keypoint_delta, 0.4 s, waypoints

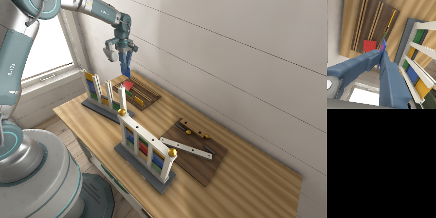R -169 527 798, 0 100 1, -56 1 -83, 3. Base. Camera 1500, 8 73 68, 99 -11 0

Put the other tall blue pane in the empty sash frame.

R483416362493501490501500496
